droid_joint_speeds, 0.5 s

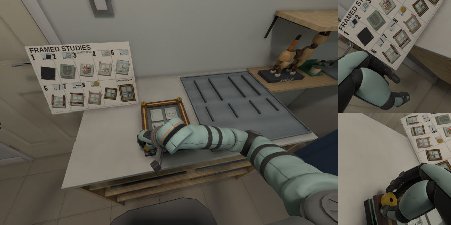R joints 49 30 -53 131 65 -107 78, 364 9 58, 2 3 -100, 74 67 3, 20, tips 11 22 104, 20 54 105, 4 55 105. L joints 22 122 -31 112 130 -34 1, 436 443 177, 0 0 -100, -97 25 0, 11, tips 13 -23 104, 13 -56 105, 6 -36 62. Torso joints 241. Base. Head -12 42. Camera 140 -15 512, 63 -15 -76, -20 -98 3

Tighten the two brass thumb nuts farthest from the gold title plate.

[0.13, -0.03, 0.07, 0.06, 0.23, -0.26, 0.25, 0.59, 0.001, -0.013, 0.000, 0.000, 0.016, 0.000, 0.001, 0.013, 0.000, 0.00, 0.00, 0.00, 0.00, 0.00, 0.00, 0.00, 0.87, 0.000, 0.000, 0.000, 0.000, 0.000, 0.000, 0.000, 0.000, 0.000, 0.000, 0.000, 0.000, 0.000, 0.00, 0.00]
